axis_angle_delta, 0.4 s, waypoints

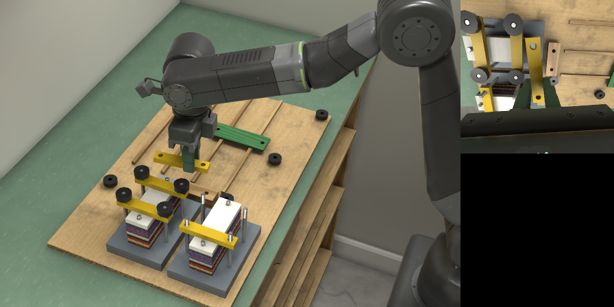R 582 76 152, 0 0 -100, 15 -99 0, 19. Base. Camera 153 911 1008, 29 -69 -66, -91 -41 3

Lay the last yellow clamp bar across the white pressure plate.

position: -9.9 4.1 0.4; rotation: 0.02 -0.01 -1.00 7.1; gripper: 0.9
base: 0.0 0.0 0.0
